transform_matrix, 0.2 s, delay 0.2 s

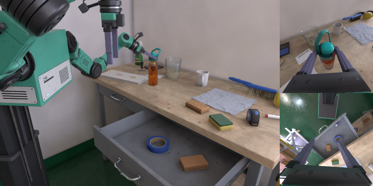R 331 2 496, 0 0 -100, 0 100 0, 80. L 449 662 347, 79 31 -54, 37 -93 0, 59. Camera 479 -656 648, -8 92 -39, 100 9 -1
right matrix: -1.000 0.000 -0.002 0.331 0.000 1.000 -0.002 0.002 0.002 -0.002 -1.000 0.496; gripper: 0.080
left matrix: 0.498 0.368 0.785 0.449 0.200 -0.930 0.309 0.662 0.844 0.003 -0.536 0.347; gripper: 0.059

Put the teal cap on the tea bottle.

right matrix: -1.000 0.000 -0.001 0.331 0.000 1.000 -0.001 0.002 0.001 -0.001 -1.000 0.496
left matrix: 0.497 0.369 0.785 0.448 0.200 -0.929 0.310 0.661 0.844 0.002 -0.536 0.343; gripper: 0.049
